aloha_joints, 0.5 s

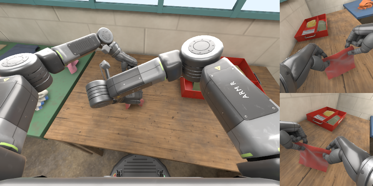R joints 93 -8 -106 97 -112 115 16, 413 35 917, 49 6 -87, 12 -99 0, 0, tips 16 41 122, 16 56 124, 7 45 62, -10 43 56, -22 42 51. L joints 84 23 -89 60 126 -73 -46, 508 49 918, -37 -5 -93, -13 99 0, 0, tips 15 -40 123, 16 -55 124, 7 -45 63, -10 -43 56, -22 -42 51. Torso joints 290. Base. Head 0 52. Camera 89 2 1370, 58 0 -81, 0 -100 0
[1.473, 0.396, -1.558, 1.051, 2.207, -1.278, -0.803, 0.00, 0.015, -0.040, 0.123, 0.016, -0.055, 0.124, 0.007, -0.045, 0.063, -0.010, -0.043, 0.056, -0.022, -0.042, 0.051, 1.619, -0.131, -1.858, 1.698, -1.956, 2.015, 0.285, 0.00, 0.016, 0.041, 0.122, 0.016, 0.056, 0.124, 0.007, 0.045, 0.062, -0.010, 0.043, 0.056, -0.022, 0.042, 0.051, 0.290, 0.000, 0.000, 0.000, 0.001, 0.908]

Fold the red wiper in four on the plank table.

[1.560, 0.492, -1.571, 1.210, 2.208, -1.133, -0.547, 0.00, 0.017, -0.057, 0.116, 0.020, -0.039, 0.117, 0.007, -0.044, 0.064, -0.010, -0.043, 0.056, -0.021, -0.041, 0.052, 1.722, 0.017, -1.803, 1.890, -2.033, 1.991, 0.074, 0.01, 0.017, 0.056, 0.116, 0.019, 0.040, 0.117, 0.007, 0.045, 0.062, -0.010, 0.043, 0.056, -0.021, 0.042, 0.051, 0.290, 0.000, 0.000, 0.000, 0.001, 0.908]
